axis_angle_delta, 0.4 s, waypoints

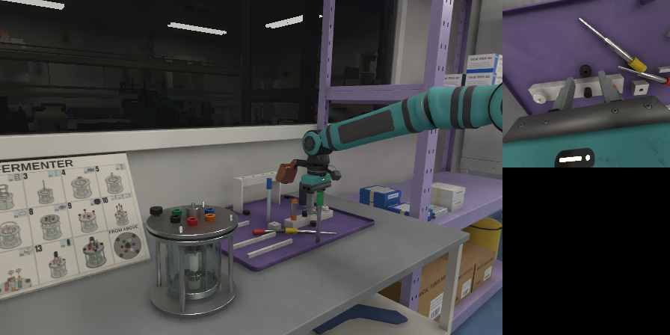R 743 -11 865, 0 0 -100, -13 99 0, 43. Base. Camera 18 842 1212, 77 -61 -19, -62 -78 2

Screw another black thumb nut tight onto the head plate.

position: 0.1 -0.1 -4.3; rotation: -0.46 0.61 0.64 0.6
